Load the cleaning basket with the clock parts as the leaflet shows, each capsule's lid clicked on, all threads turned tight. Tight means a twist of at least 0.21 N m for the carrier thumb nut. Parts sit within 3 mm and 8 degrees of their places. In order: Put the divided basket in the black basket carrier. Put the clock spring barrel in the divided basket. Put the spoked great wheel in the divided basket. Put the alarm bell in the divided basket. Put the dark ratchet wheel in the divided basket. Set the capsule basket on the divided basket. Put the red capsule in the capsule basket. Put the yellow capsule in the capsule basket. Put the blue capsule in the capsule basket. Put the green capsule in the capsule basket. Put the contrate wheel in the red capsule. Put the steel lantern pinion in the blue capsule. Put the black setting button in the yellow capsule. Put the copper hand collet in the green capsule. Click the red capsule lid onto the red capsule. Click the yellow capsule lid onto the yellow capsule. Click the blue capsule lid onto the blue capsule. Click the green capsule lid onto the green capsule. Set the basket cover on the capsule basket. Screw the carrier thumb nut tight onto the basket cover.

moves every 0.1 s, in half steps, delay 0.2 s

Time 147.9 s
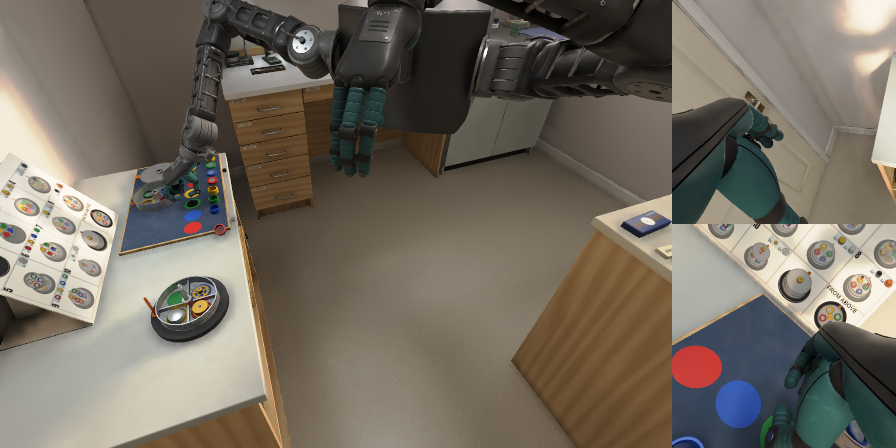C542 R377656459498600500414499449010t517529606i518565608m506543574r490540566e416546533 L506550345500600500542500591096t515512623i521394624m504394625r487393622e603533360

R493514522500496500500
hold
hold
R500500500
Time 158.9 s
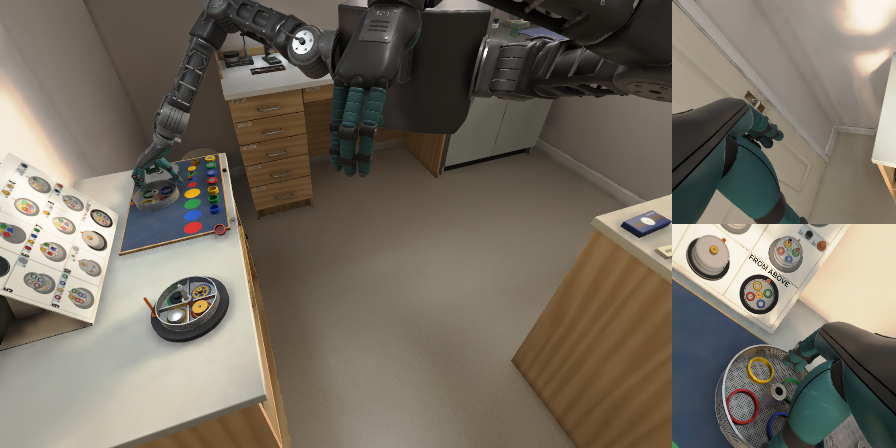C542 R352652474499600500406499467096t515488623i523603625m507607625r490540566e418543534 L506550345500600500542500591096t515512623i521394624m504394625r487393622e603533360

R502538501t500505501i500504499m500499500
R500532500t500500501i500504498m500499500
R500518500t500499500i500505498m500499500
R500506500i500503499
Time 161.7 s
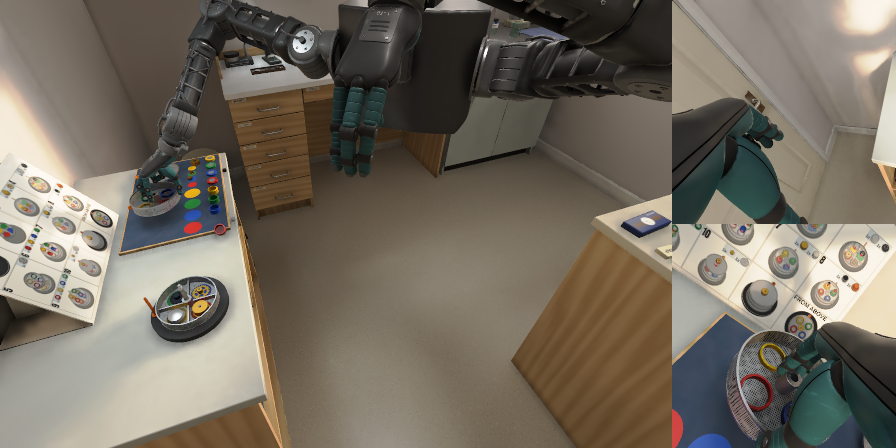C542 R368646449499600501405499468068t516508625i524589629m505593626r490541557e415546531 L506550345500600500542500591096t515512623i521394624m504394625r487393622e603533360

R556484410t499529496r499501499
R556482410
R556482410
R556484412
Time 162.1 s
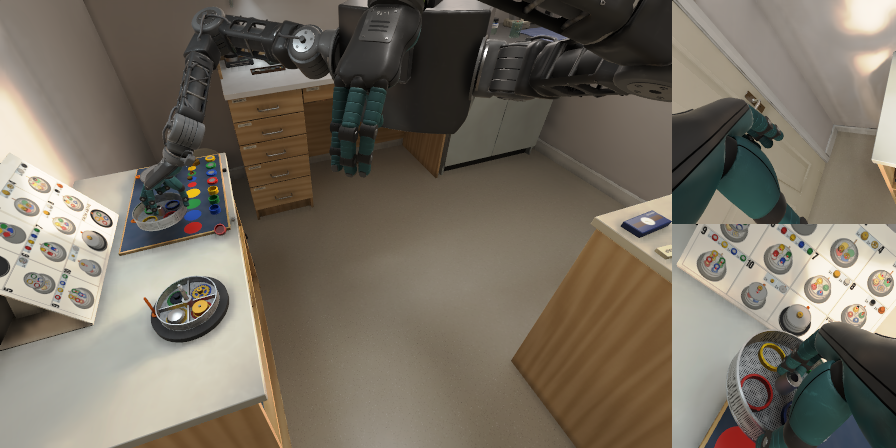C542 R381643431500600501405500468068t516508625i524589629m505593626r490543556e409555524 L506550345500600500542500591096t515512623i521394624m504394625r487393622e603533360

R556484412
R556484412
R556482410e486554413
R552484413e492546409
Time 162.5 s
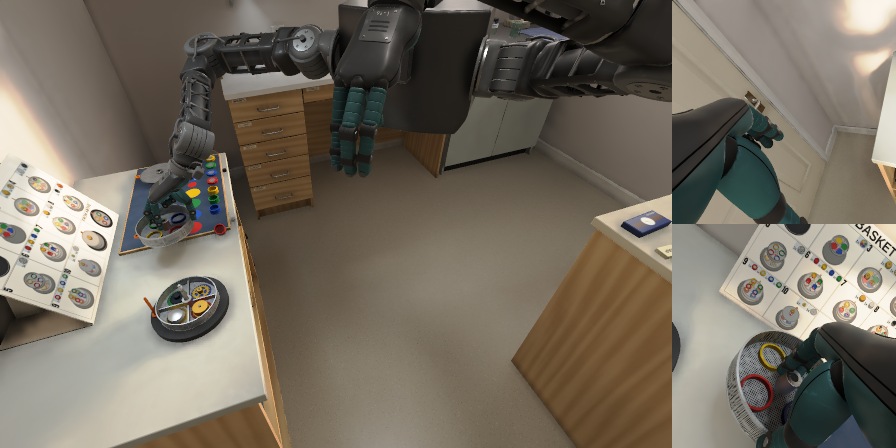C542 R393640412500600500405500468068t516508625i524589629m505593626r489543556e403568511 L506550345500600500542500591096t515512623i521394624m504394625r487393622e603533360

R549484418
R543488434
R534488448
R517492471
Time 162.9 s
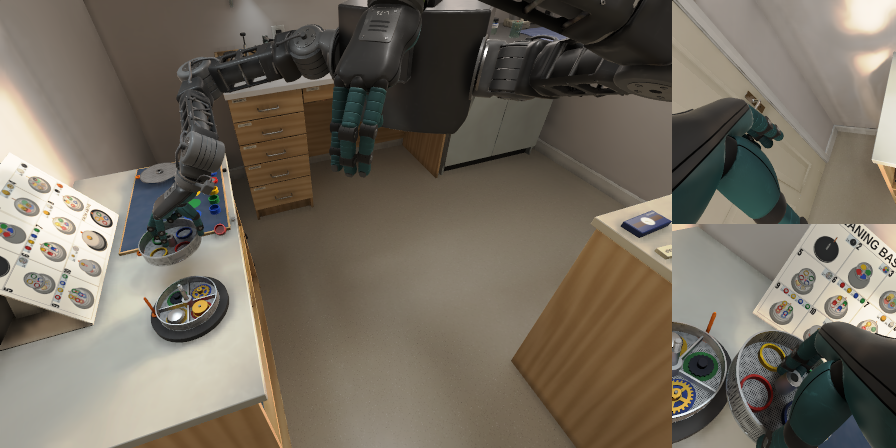C542 R404637394500600500405500468068t516508625i524589629m505593626r489543556e402579492 L506550345500600500542500591096t515512623i521394624m504394625r487393622e603532360

hold
hold
hold
R507498480i497497500m502476496
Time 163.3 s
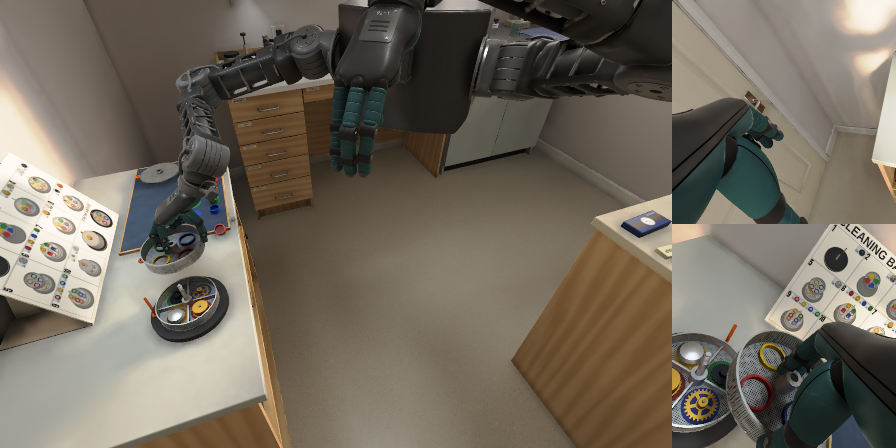C542 R408636389500600500405500468068t516508625i524589629m505593626r489543556e402582484 L506550345500600500542500591096t515512623i521394624m504394625r487393622e603532360

R516498459499498502500
R525498436499498504500
R527498427501498504500
R525498428501498504500
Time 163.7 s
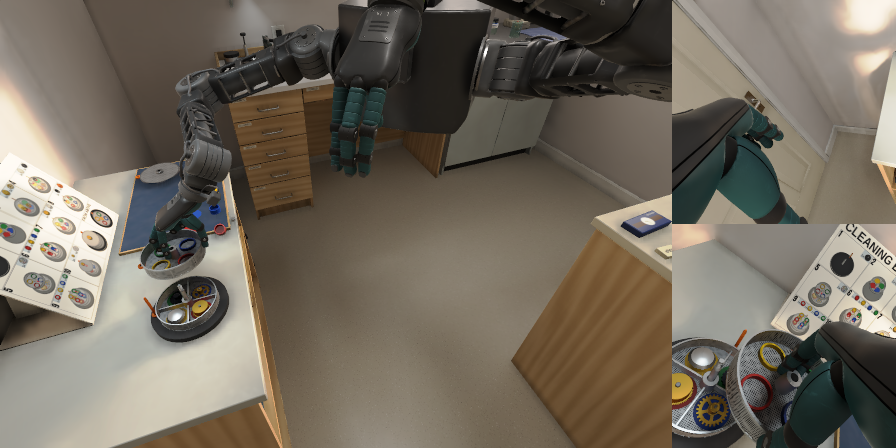C542 R410636383499600500406499467068t515508625i524589628m506593626r489543556e403584480 L506550345500600500542500591096t515512623i521394624m504394625r487393622e603533360

R521500437e519510435
R516504455499500504500e515504453
R509506471
R505504486
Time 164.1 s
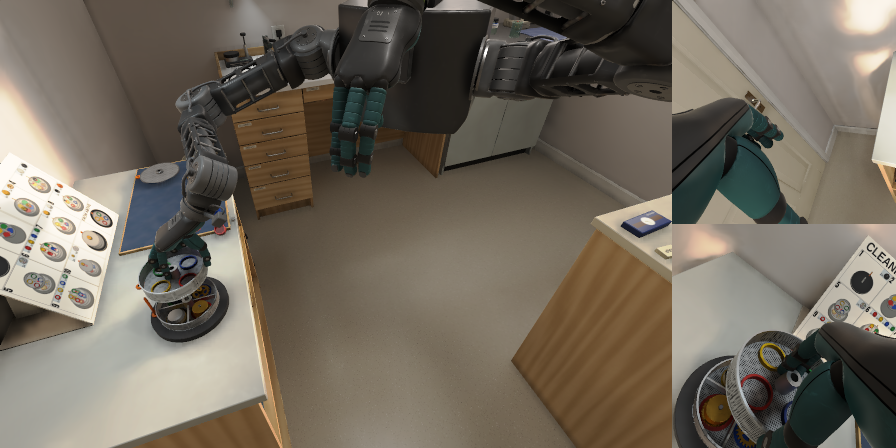C542 R415637369498600501406498466068t516508625i524589628m506593626r489543556e407588465 L506550345500600500542500591096t515512623i521394624m504394625r487393622e603533360

hold
hold
hold
hold
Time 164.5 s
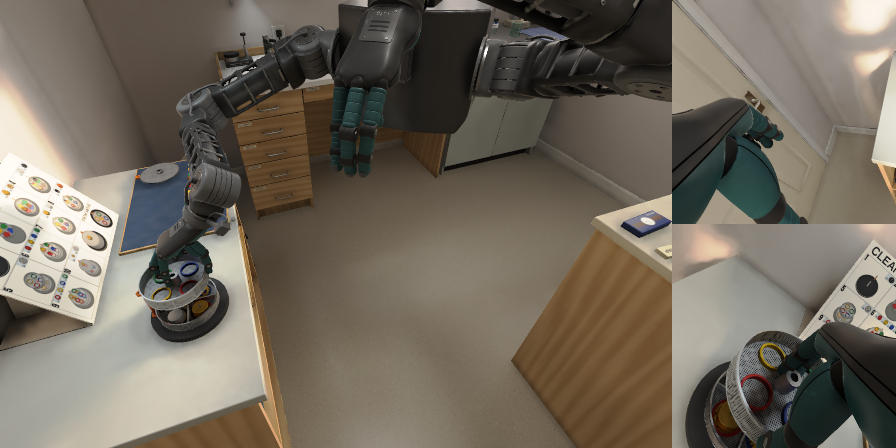C542 R416638367497600501406497466068t516508625i524589628m506593626r489543556e409589461 L506550345500600500542500591096t515512623i521394624m504394625r487393622e603532360

R500498500
R502500500502500501500
R502502500
R501504498
R500508500
R500508500
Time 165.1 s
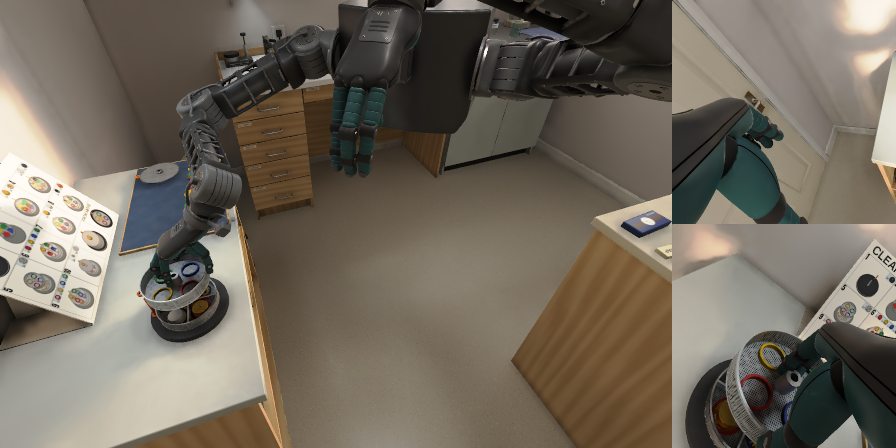C542 R417639367497600502406497466068t515508625i524589628m506593626r489543556e409589461 L506550345500600500542500591096t515512623i521394624m504394625r487393622e603533360

R500508498
R500508498
R500508500
R498508500
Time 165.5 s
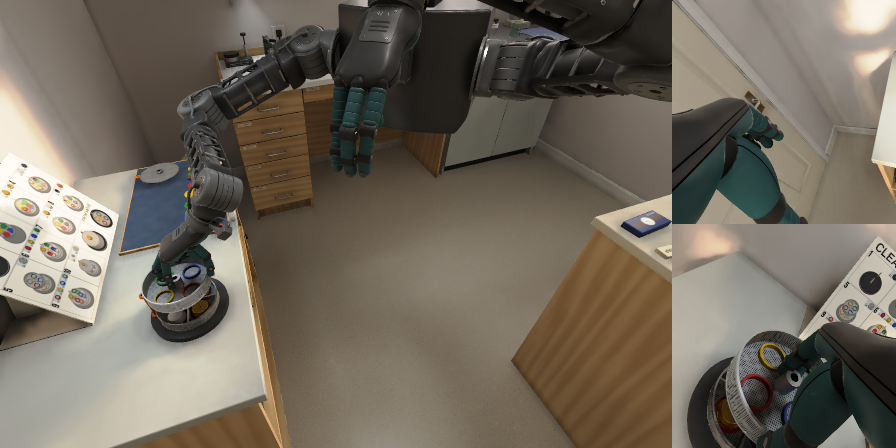C542 R417641367497600502406497466068t515508625i524589628m506593626r489543556e410590461 L506550345500600500542500591096t515512623i521394624m504394625r487393622e603532360

R498508500
R500508500
R500508498
R500508498
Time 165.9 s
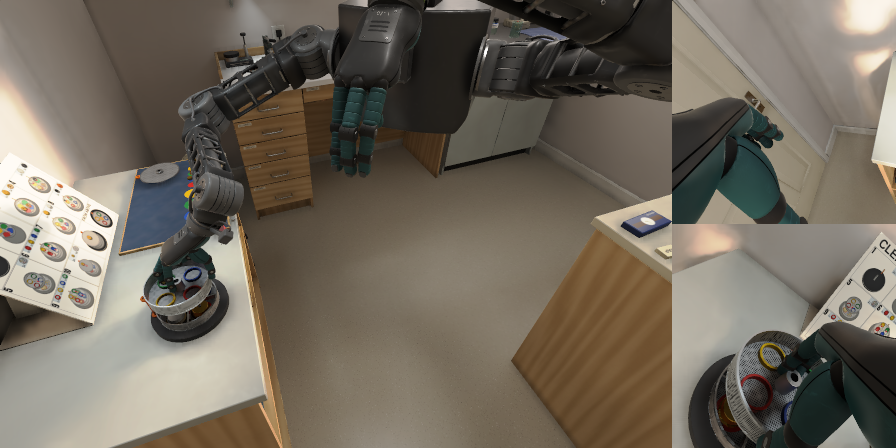C542 R417643367496600502406497466068t515508625i524589628m506593626r489543556e410591461 L506550345500600500542500591096t515512623i521394624m504394625r487393622e603532360

R500508498
R500508500
R500508500
R498508500
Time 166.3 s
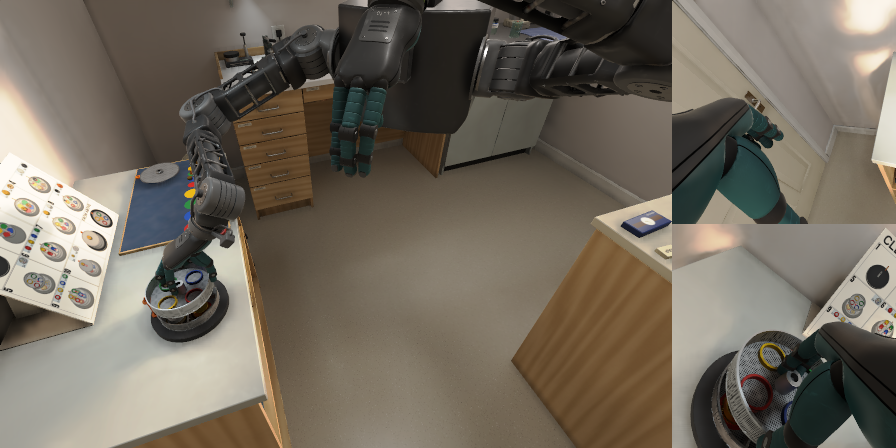C542 R417646367497600502406497466068t515508625i524589628m506593626r489543556e410592461 L506550345500600500542500591096t515512623i521394624m504394625r487393622e603532360

R498508499
R498508499
R500508500
R500508500t499529496i496497500m502476496
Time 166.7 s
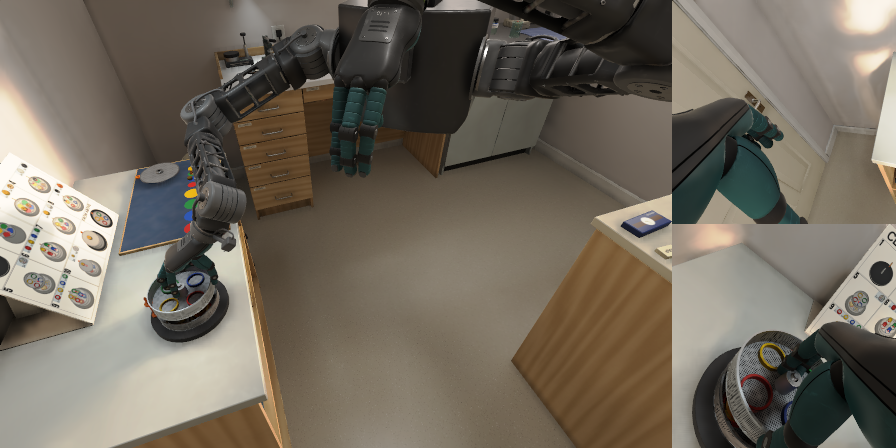C542 R417648367497600502406497466068t515508625i524589628m506593626r489543556e411593461 L506550345500600500542500591096t515512623i521394624m504394625r487393622e603532360

R500508498
R500508498
R500508500
hold
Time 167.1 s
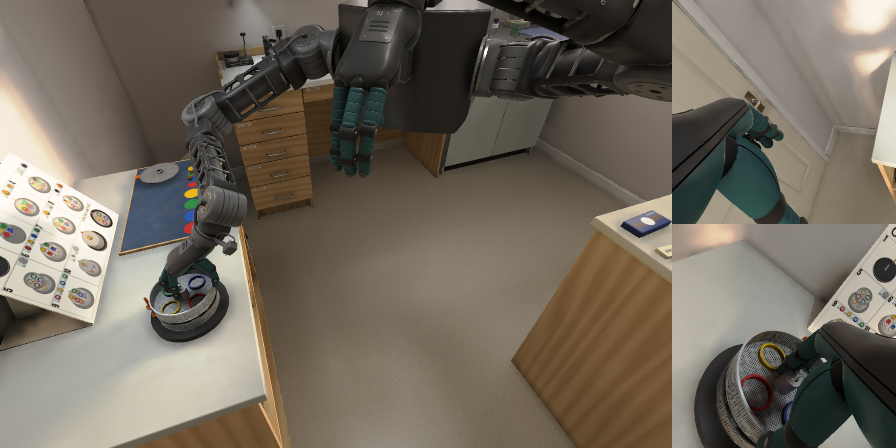C542 R417651367497600502406497466068t515508625i523589628m506593626r489543556e411594461 L506550345500600500542500591096t515512623i521394624m504394625r487393622e603532360

hold
R498502500t500522498i498497500m502482498
Rt500508500i499499500m501494500
Rt500499500i500501500m500501500
Rt500497500i500504500m500503500
Rt500497500m500503500
R500500500
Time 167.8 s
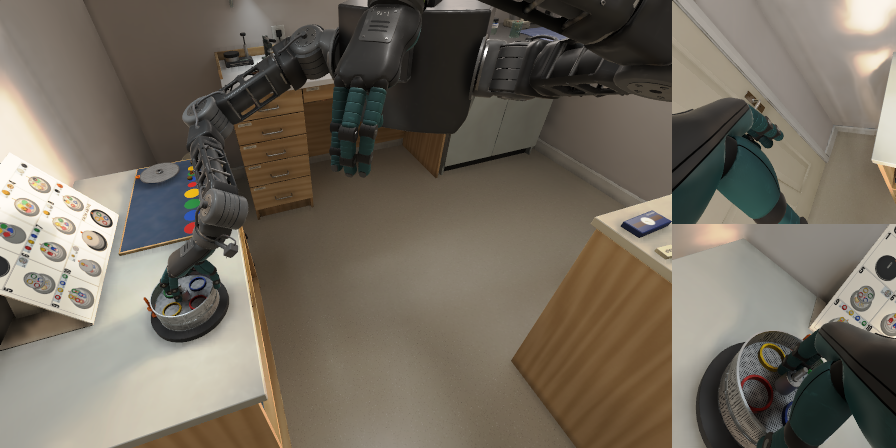C542 R417652367496600501406497466071t515506625i523589628m506594626r489543556e411594461 L506550345500600500542500591096t515512623i521394624m504394625r487393622e603532360

Rm500499500
Rm500499500
R500498500
R500484500
R500466502
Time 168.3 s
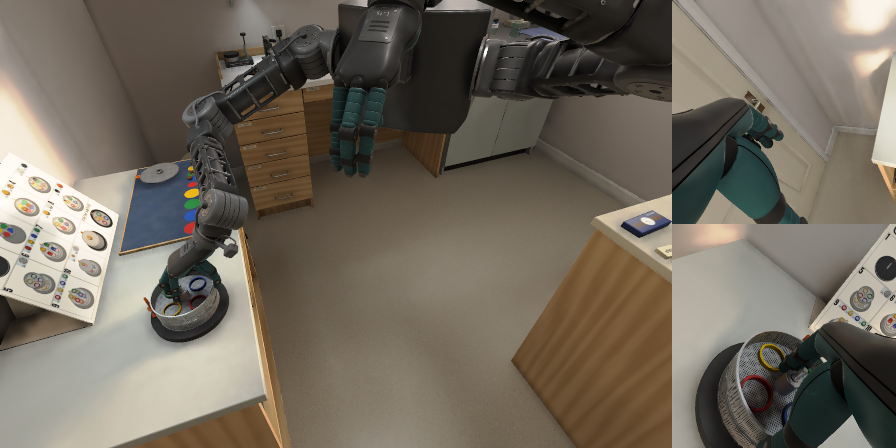C542 R417652367496600501406497466077t515503625i523593628m506596626r489543556e411594461 L506550345500600500542500591096t515512623i521394624m504394625r487393622e603533360

R500448506t500499500i500501500e488476503
R499444513t500494500i500503499r500498505
R496460526i500504499r501497506
R497484536i500503498m501500500r501498508
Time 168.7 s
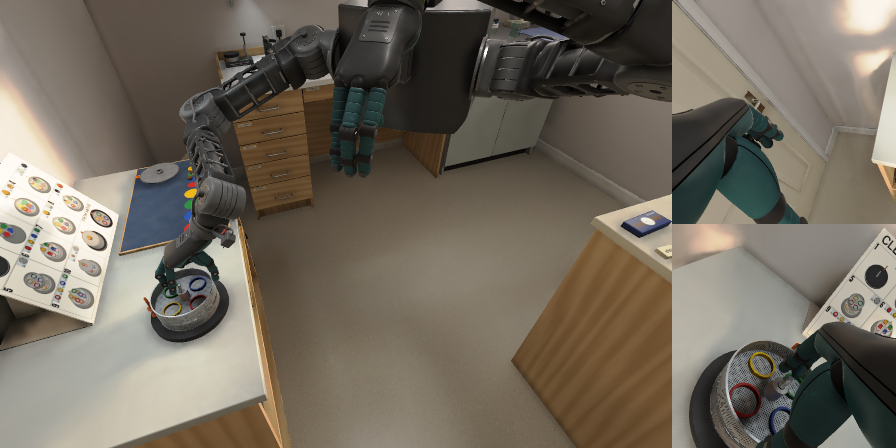C542 R417644368496600501406497466078t515502625i523594628m506596626r489543556e410592461 L506550345500600500542500591096t515512623i521394624m504394625r487393622e603533360

R499498527i501505498
Ri501505498r500500504
Ri501505498
Ri500505498
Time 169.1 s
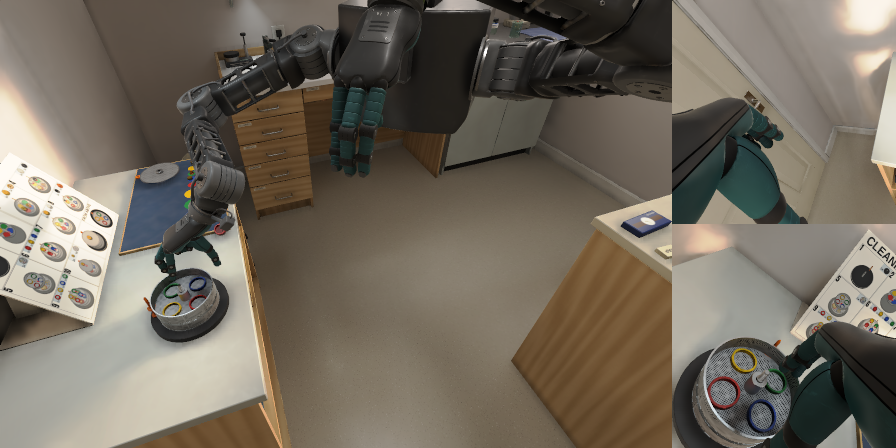C542 R416641373496600501406497466083t515497625i523593628m506596626r490540564e407589466 L506550345500600500542500591096t515512623i521394624m504394625r487393622e603533360

R498500500i500505498
Ri500505498
Ri501505498
Ri501505498
Ri501505498
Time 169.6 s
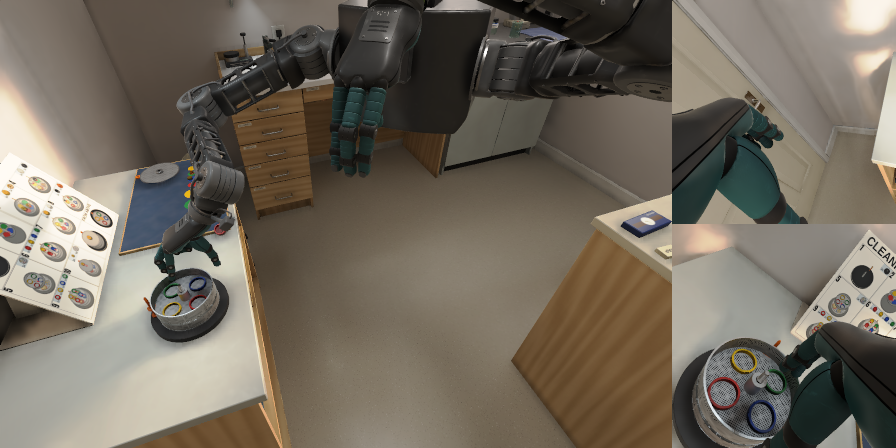C542 R416641373496600501406497466083t515497625i523594627m507596626r490540566e407589466 L506550345500600500542500591096t515512623i521394624m504394625r487393622e603533360

Ri500504498
Ri500504498
Ri500504498
Ri500504498
Ri500504498
Ri501504498
Ri501505498
Ri501505498
Ri500505498
Ri500504498
Ri500504498
Ri500504498
Ri501504498
Ri501504498
Ri501504498
Ri500504498
Ri500504498
Ri500504498
Ri500504498
Ri500504498m500499499
Rt501498500i498505498m499484496
Rt501494499i495509497m498459480
Rt500492499i493511497m499455462
Rt500493499m501470461
Rm501488472
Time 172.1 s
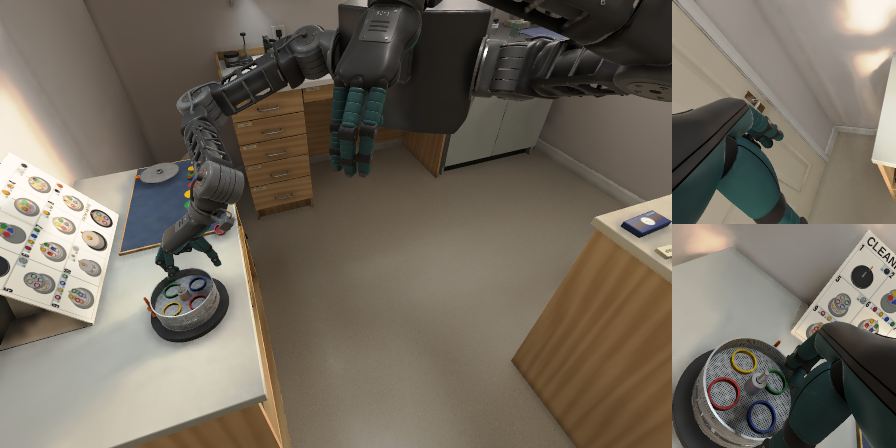C542 R416641373496600501406497466076t515494624i521596627m505574619r490540566e407589466 L506550345500600500542500591096t515512623i521394624m504394625r487393622e603533360

Ri499502499
Rm500499494
hold
hold
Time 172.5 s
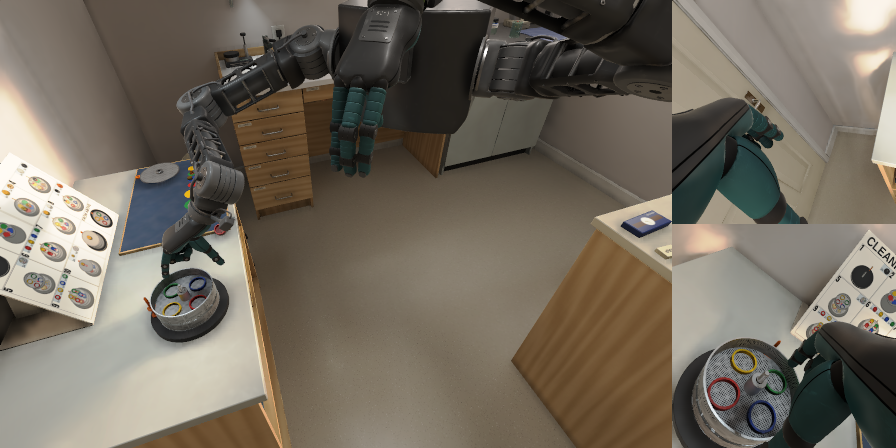C542 R416641373496600501406497466071t515488623i516605624m506544577r490540566e407589466 L506550345500600500542500591096t515512623i521394624m504394625r487393622e603533360

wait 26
R501500504502500500500t500502501i500498501
R497504521504500501500t500517502i500482502
R495510545509498502500
R491516570516496504500t500512500
R490520585522496507500i500490500
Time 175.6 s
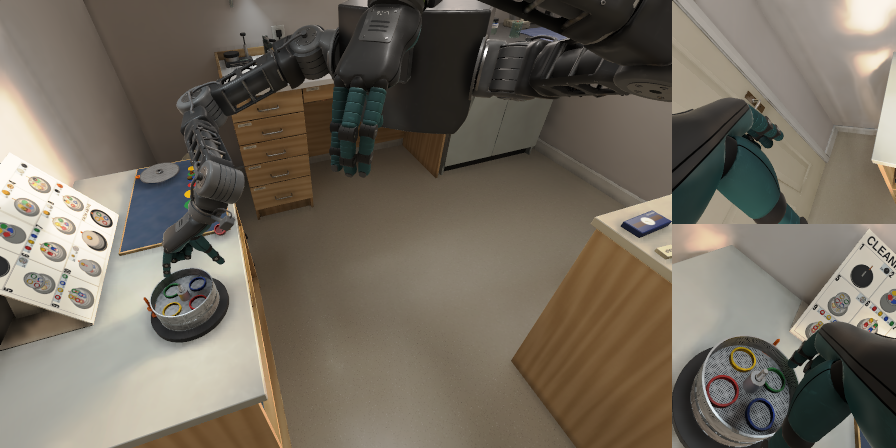C542 R416641375496600503406497466065t515491624i515599625m506544575r490540566e407589467 L506550344500600500542500591096t515512623i521394624m504394625r487393622e603533360

R488522592525494508500i500489500
R489522596527494508500t500502498i500489500e488480550
R487522598527494508500t500510500i500495500
R487520596527494510500t500512500i500497500
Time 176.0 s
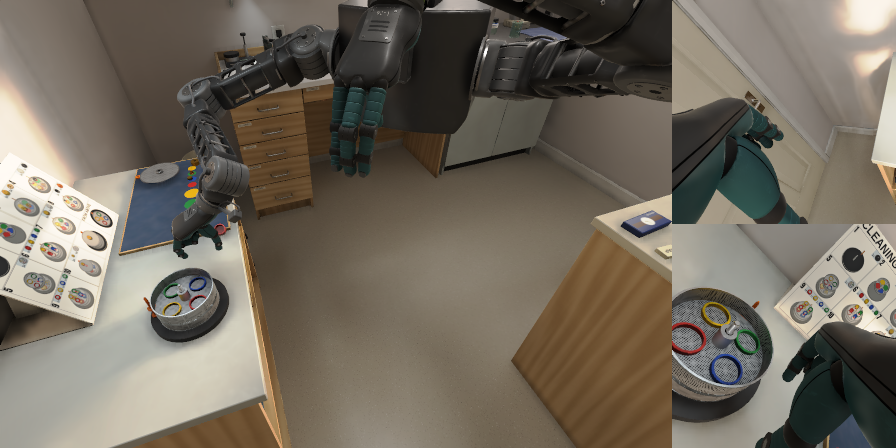C542 R413645392491598516407498463043t515505625i516581626m506544575r490540566e404587477 L506550344500600500542500591096t515512623i521394624m504394625r487393622e603533360

R489522596529494509500t500501500
R491524595527496508500t500505499i500490498m500500498r500500499
R490524591522496507500t500503500i499499500m500500499r500500501
R490522583520496505500t500505500i499502500r500500501
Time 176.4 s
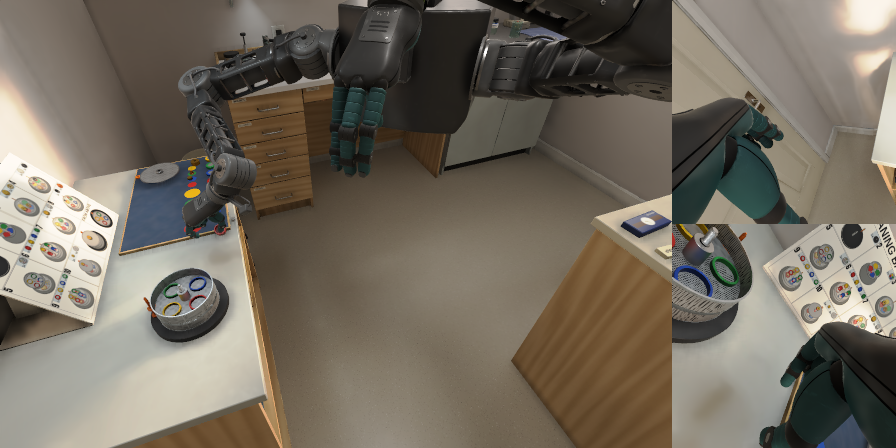C542 R410649413483592535409499458031t515514624i516575626m506544575r490540566e403583488 L506550345500600500542500591096t515512623i521394624m504394625r487393622e603533360

R493524562516498504500t500503500m500500501
R496524540
R497516519
hold
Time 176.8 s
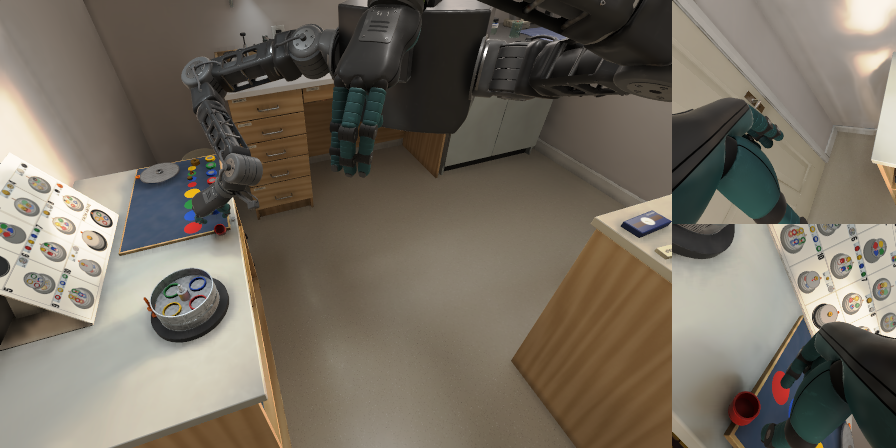C542 R408653431478586547410501456026t515517624i515574625m506544574r490540567e403581497 L506550345500600500542500591096t515512623i521394624m504394625r487393622e603532360

hold
R501500498
R501502496502500500500
R506516484505502497500
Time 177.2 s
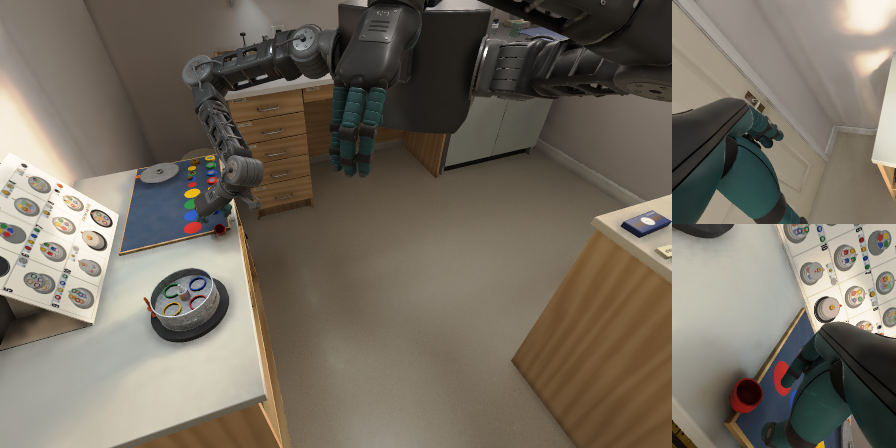C542 R407655434478585548410501456026t515518624i515575625m506543574r490540567e403580499 L506550345500600500542500591096t515512623i521394624m504394625r487393622e603532360

R511528470507504496500
R509534477505504497500
R502532493
R499520504
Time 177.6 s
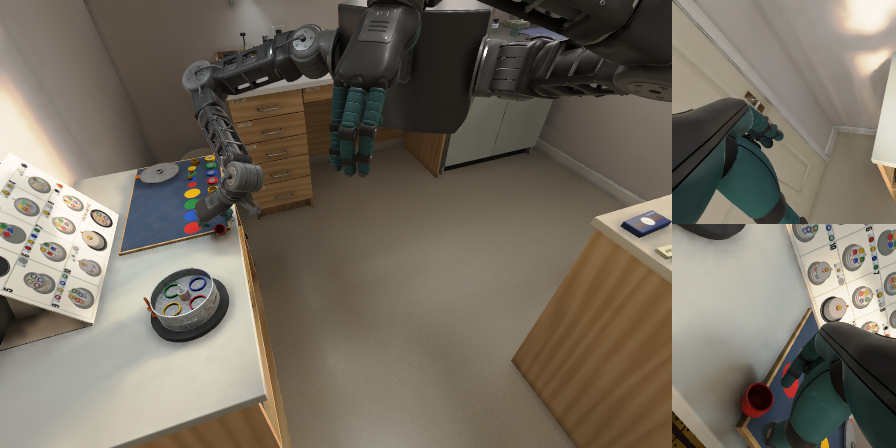C542 R409659431480584551410504457026t515518624i515575625m506543574r490540567e403584494 L506550345500600500542500591096t515512623i521394624m504394625r487393622e603532360

hold
hold
hold
Rt500504500i500495500
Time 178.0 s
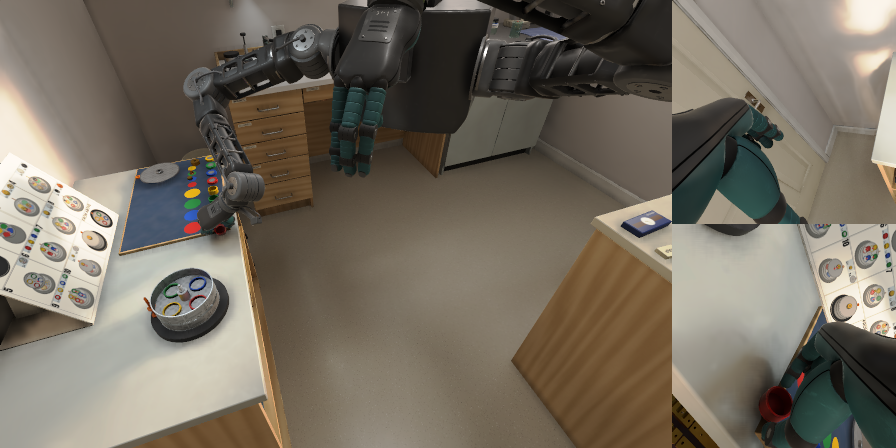C542 R409663430481584552409505458026t515518624i515575625m506543574r490540567e404586492 L506550345500600500542500591096t515512623i521394624m504394625r487393622e603532360

hold
Rt500504500i500495500
Rt500504500i500495500
Ri500495500
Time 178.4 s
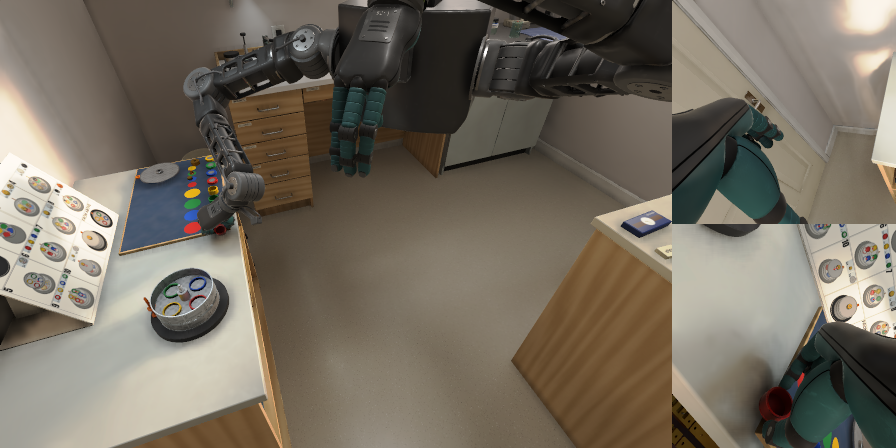C542 R409663430481584551409505458021t515521624i515571625m506543574r490540567e404586492 L506550345500600500542500591096t515512623i521394624m504394625r487393622e603532360

Rt500503500i500495500
Rt500501500i500498499r500500499
Rt500506499i501493498m500500499r500500498
Rt500511498i501489497m500500497r500500497
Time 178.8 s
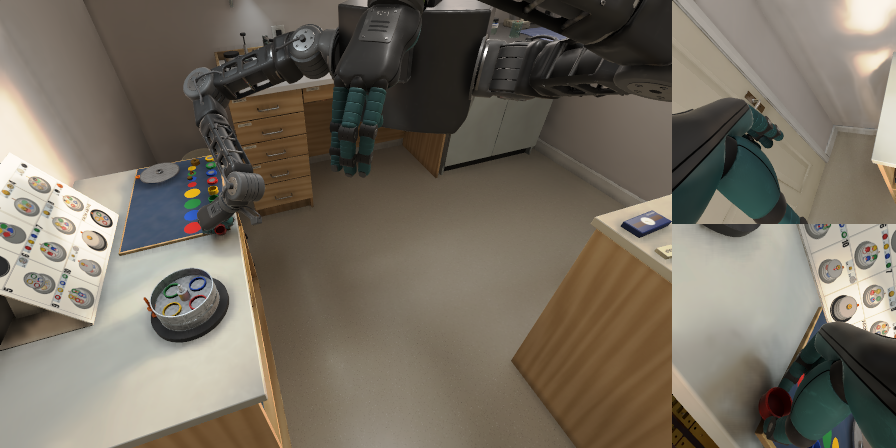C542 R409663430481584551409505458017t516524624i515568626m506543574r490540567e404586492 L506550345500600500542500591096t515512623i521394624m504394625r487393622e603532360

Rt500513497i501488497r500500497
R500496500t501513497i502488497m500500497r500500497e497492497
R500480500t501513497i502488497m500500497r500500497
R501460496m500500497r500500497
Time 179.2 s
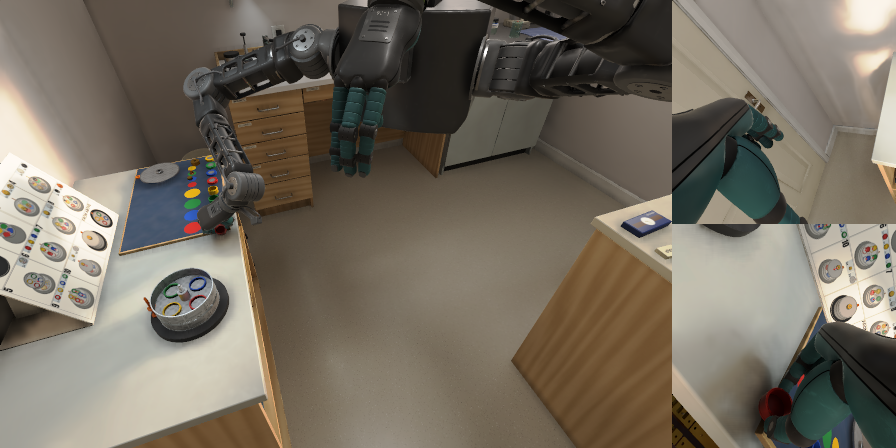C542 R409663430481584551409505458015t515525624i515566625m506544572r490540564e404586492 L506550345500600500542500591096t515512623i521394624m504394625r487393622e603532360

R503440479500498498500m500500497r500500497
R505432455497494497500
R507444430492484494500m500500497r500501497
R509460413487476491500
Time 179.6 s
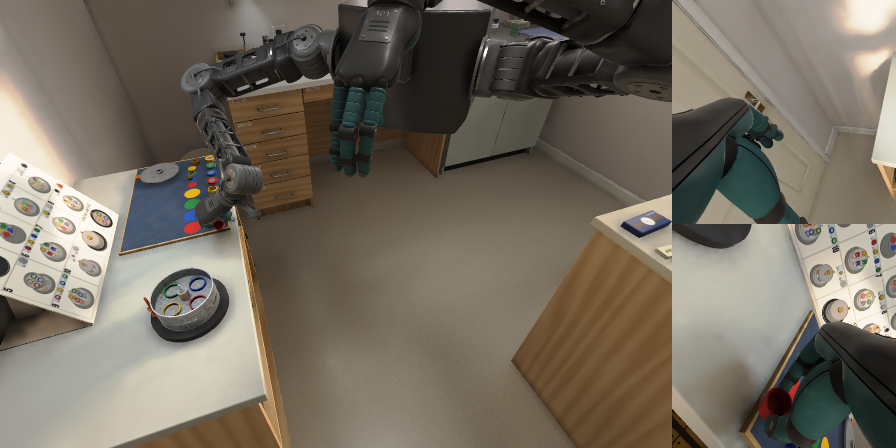C542 R409655428481584551410505458015t515525624i516566625m506544568r490540560e403583492 L506550345500600500542500591096t515512623i521394624m504394625r487393622e603533360

R512472408484472487500m500500497
R511478411483470488500m500501498r500501499
R510480415481470488500
R508482418483470488500e498492484
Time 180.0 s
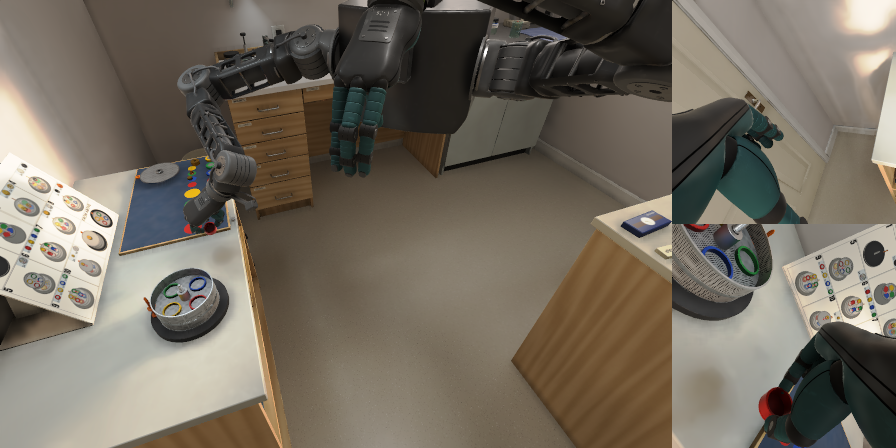C542 R411646411480589541418507444015t515525624i516566625m506544565r490541557e403583486 L506550345500600500542500591096t515512623i521394624m504394625r487393622e603533360

R508482418483470488500m500501499r500501499e498490482
R508480416483468488500
R510480415480470486500
R509482411480470486500
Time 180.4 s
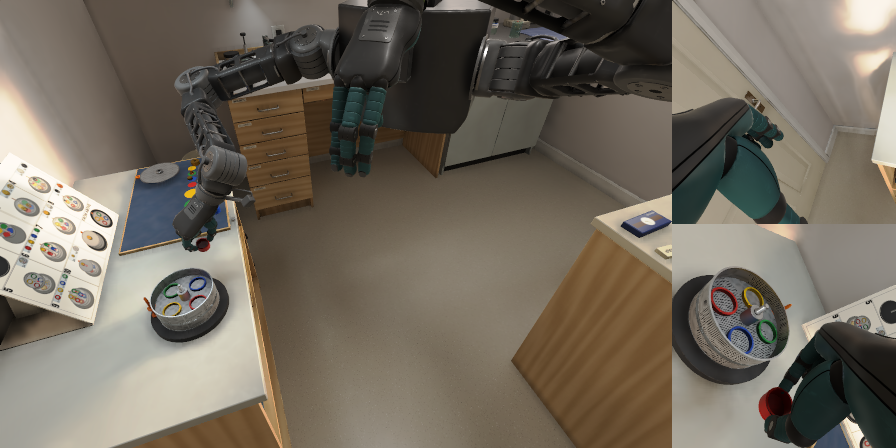C542 R414642392481595526433506426015t515525624i515566625m506545563r490542556e403582482 L506550345500600500542500591096t515512623i521394624m504394625r487393622e603532360

R509486405483472488500
R507494405485476489500
R506524426490484494500
R505552453
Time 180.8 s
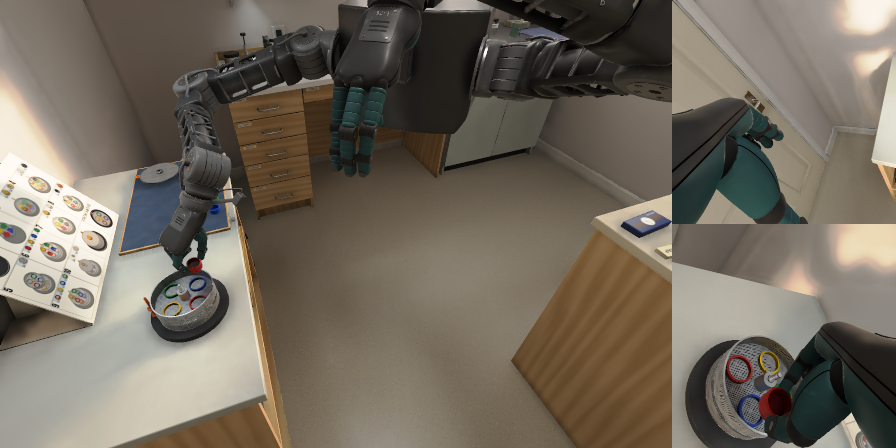C542 R416639373486599510451502413016t515525624i515566625m506545563r490543555e403583476 L506550345500600500542500591096t515512623i521394624m504394625r487393622e603533360

R505560478
R500546494
R498526500
hold
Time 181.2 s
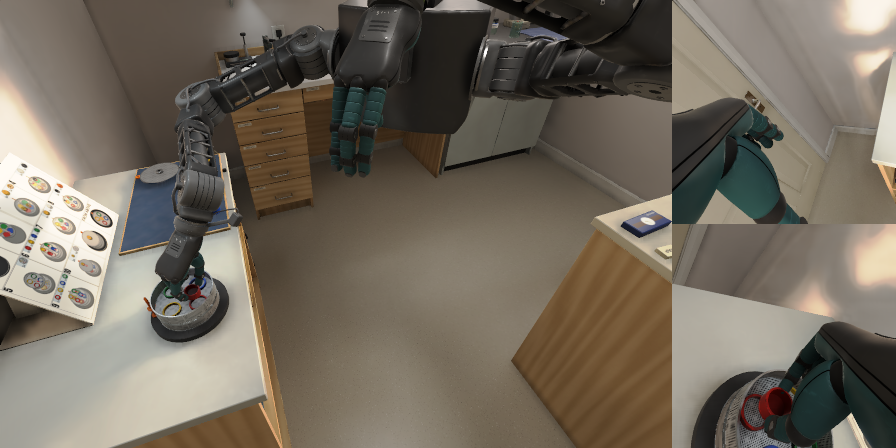C542 R417646361488599505457500410016t515525624i515566625m506545563r490543555e407588468 L506550345500600500542500591096t515512623i521394624m504394625r487393622e603533360

R500502500
hold
hold
hold
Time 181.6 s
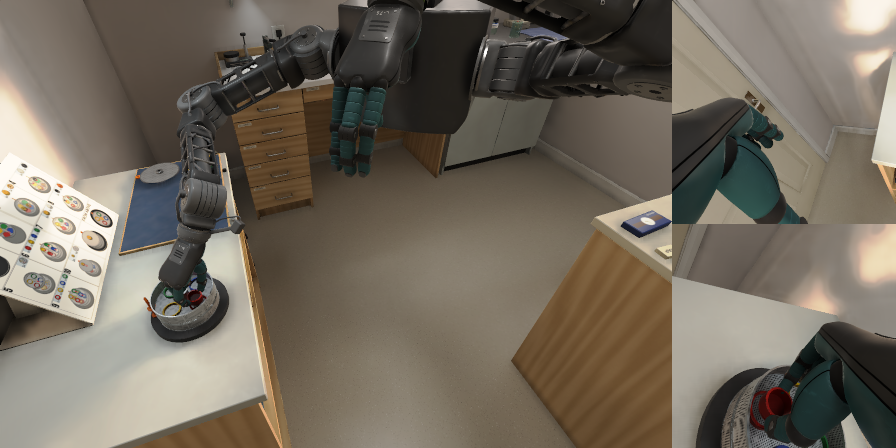C542 R417650361488599505457499410016t515525624i515566625m506545563r490543555e407589468 L506550345500600500542500591096t515512623i521394624m504394625r487393622e603533360

R502502500
R504504499
R504504501
R502504500t502513497e500494498
R500504500
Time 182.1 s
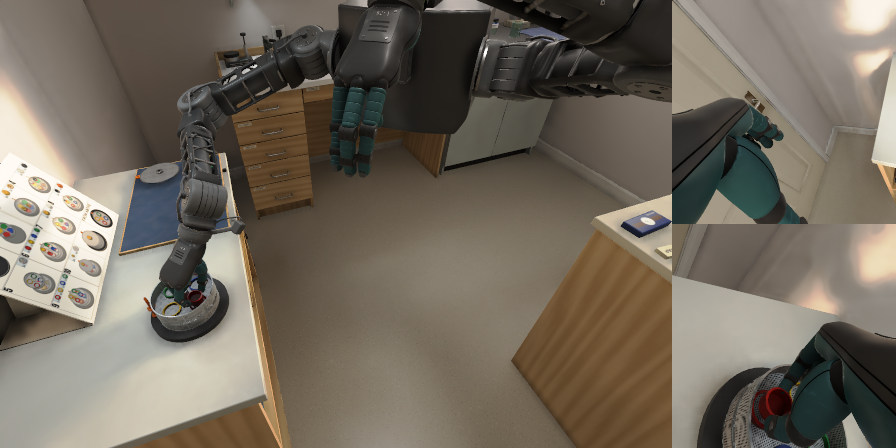C542 R417650361488599505457499410016t515525624i515566625m506545563r490543555e407590468 L506550345500600500542500591096t515512623i521394624m504394625r487393622e603533360

R500504498
R502506500
R502506500500500498500
R500504500496500493500
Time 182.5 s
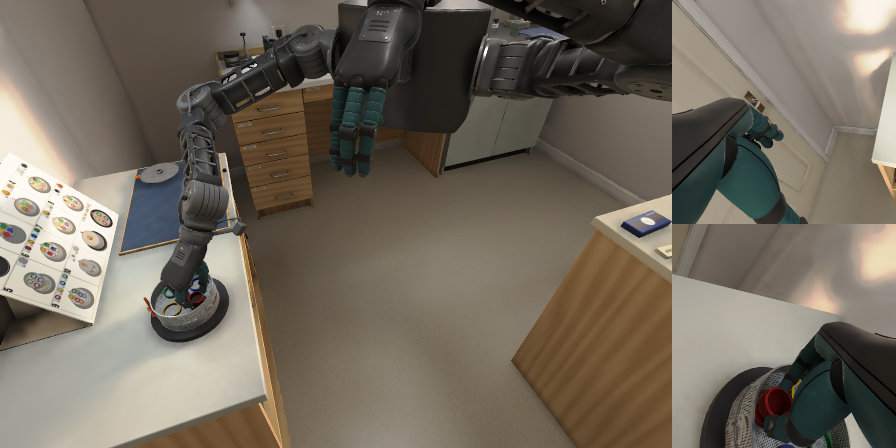C542 R418651361488599505457499410016t516525624i515566625m506545563r490543555e407589468 L506550345500600500542500591096t515512623i521394624m504394625r487393622e603532360

R497504503493500487500
hold
R498502500499500496500
R500500498500500498500
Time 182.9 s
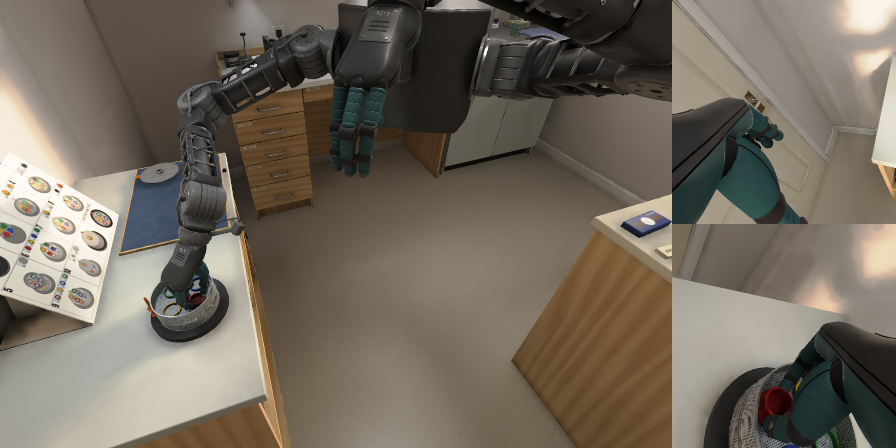C542 R418652361493600502457499410015t516525624i515566625m506545563r490543555e407589469 L506550345500600500542500591096t515512623i521394624m504394625r487393622e603532360

hold
hold
R502502500t500509498i501491498
R502504500t500503499i500497499
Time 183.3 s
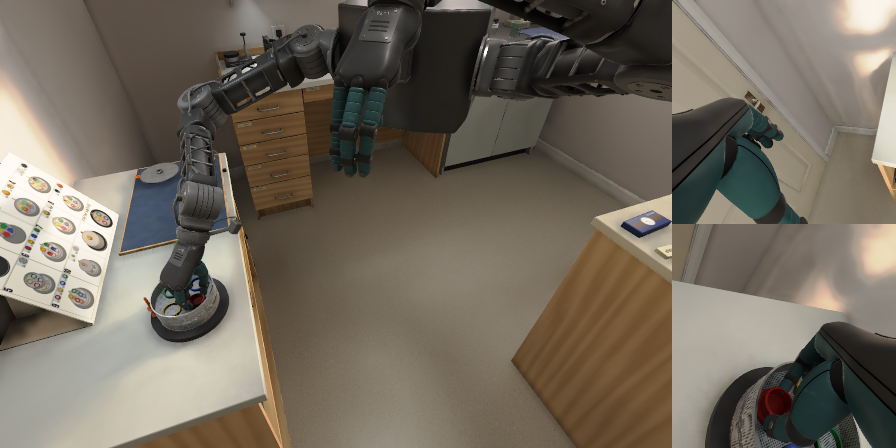C542 R418652361495600502457499410015t516525624i515566625m506545563r490543555e407589470 L506550345500600500542500591096t515512623i521394624m504394625r487393622e603532360

Rt500499500i500501500
R500498500t500497500i500503500
R500480500t500495500i500505500
R499458502t500494500i500507500m500499505r500498505
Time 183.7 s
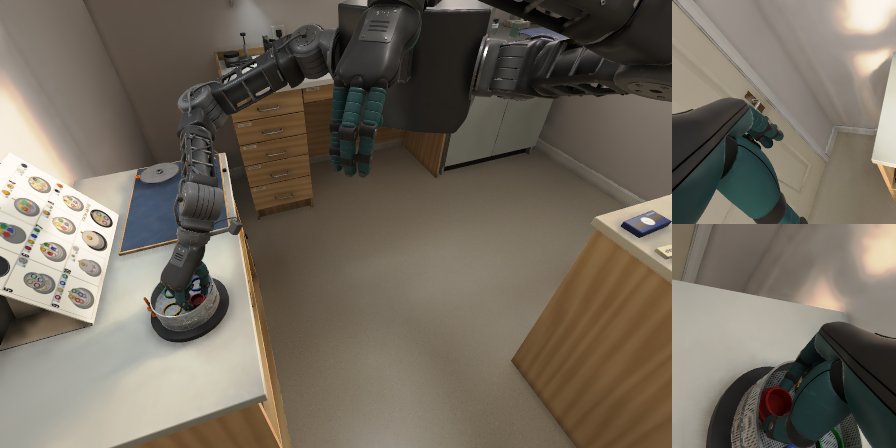C542 R418653361495600502457499410017t516524624i515568625m506545563r490543555e407590470 L506550345500600500542500591096t515512623i521394624m504394625r487393622e603532360

R494438518t499497500i500505500m500498507r500499505
R491430539m500498507r500499505
R485452570500506500500m500500506r500499506
R478484592500510500500m500500504
